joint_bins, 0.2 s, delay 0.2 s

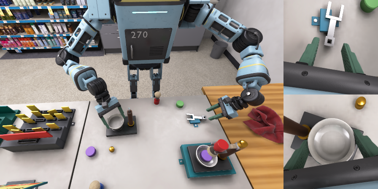R joints 40 47 -47 110 -136 59 14, 481 -205 874, 47 33 -82, 56 -83 -1, 87. L joints 76 55 -89 72 -60 66 -96, 470 326 865, -9 -57 -82, -99 17 0, 46. Torso joints 504. Base. Camera 816 -92 1491, -64 5 -77, 7 100 0

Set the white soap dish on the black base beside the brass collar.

127 127 127 126 125 128 128 198 128 128 128 128 128 128 128 107 128 128 128 128
